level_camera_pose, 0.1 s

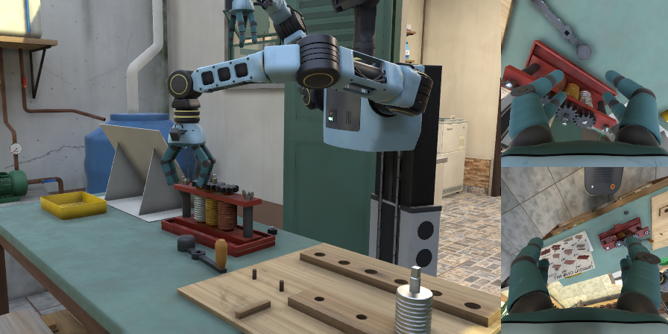R -26 -166 1466, 0 100 0, 31 0 -95, 112, tips 19 -66 131, 19 66 131, -19 66 131, -19 -66 131. L -148 195 1083, 0 100 0, -98 0 21, 57, tips 19 37 131, 19 -37 131, -19 -37 131, -19 37 131. Base. Camera 363, 0 15 99, 100 0 0
R493458617500600500531500405112t500500500i500500500m500500500r500500500 L463549521500600500402500521057t500500500i500500500m500500500r500500500 B500500500

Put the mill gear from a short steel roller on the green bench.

L464545524500600500403500474057
